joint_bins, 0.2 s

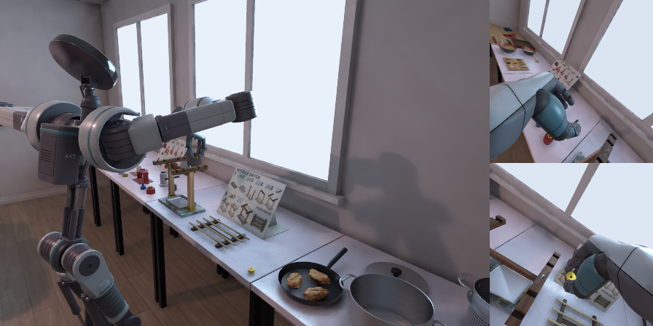R joints 119 37 -106 123 -118 86 -74, 613 -50 1169, 2 2 -100, 96 -27 1, 17, tips 22 37 153, 34 74 155, 9 74 154. L joints 72 97 -65 129 40 -36 126, 616 431 1231, 58 -57 -58, -70 -71 0, 47, tips 21 -24 153, 30 -91 155, 6 -91 154. Torso joints 547. Base. Camera -675 -1155 1577, 83 50 -26, 53 -85 3

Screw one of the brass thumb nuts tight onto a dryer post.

122 109 127 116 129 134 138 4 128 128 128 128 128 128 128 128 128 128 128 128 128 127 128 128 99 128 128 128 128 128 128 128 128 128 129 128 128 128
